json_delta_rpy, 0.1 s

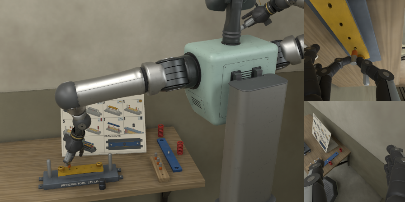R 411 -345 631, 71 33 -62, 51 -85 14, 126, tips 0 -75 145, 23 74 147, 0 74 147, -23 74 147. L 473 505 101, 29 21 -93, -71 70 -6, 7, tips 0 12 144, 23 -77 145, 0 -13 146, -23 -80 145. Base. Camera -1102 933 1106, 81 -43 -41, -47 -88 1

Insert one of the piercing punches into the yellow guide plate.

{"left": {"position": {"x": -0.2, "y": -0.1, "z": -2.4}, "grip": 0.00}}
